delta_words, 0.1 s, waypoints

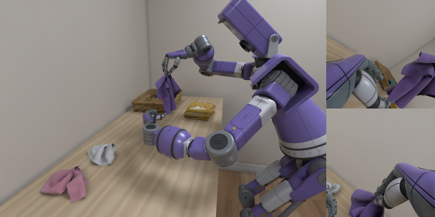R 14 160 1099, -43 90 4, -90 -43 9, 0, tips 15 37 126, 22 51 126, 5 50 127, -12 47 122. L -28 351 1015, 59 0 81, 81 0 -59, 45, tips 15 -17 125, 21 -77 126, 4 -77 125, -13 -77 121. Base. Camera 1333, -1 30 95, 100 3 0

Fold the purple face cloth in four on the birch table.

R right 0t501522492i498487495m500493496r500500500 L right 16 down 4 away 36 tipaway 0 open 1t500500500i500500499m500500500r500500500 B500500500
